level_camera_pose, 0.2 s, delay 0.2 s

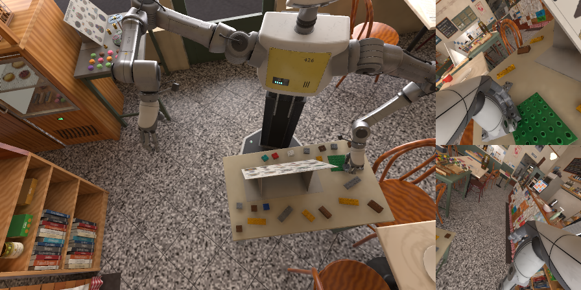R -293 712 424, 0 100 0, -26 0 -96, 104, tips 9 -10 133, 25 112 135, 6 113 135, -11 113 131. L 585 1240 468, 0 100 0, -1 0 100, 26, tips 15 -29 134, 25 -70 135, 7 -70 135, -11 -46 60. Base. Camera 1268, -10 88 46, 99 11 0
R427678356500600500474500404104t500500500i500500500m500500500r500500500 L646810367500600500499500600026t500500500i500500500m500500500r500500500 B500500500

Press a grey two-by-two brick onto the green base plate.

L646810367500600500499500600013t500501500i500499500m500499500r500501501
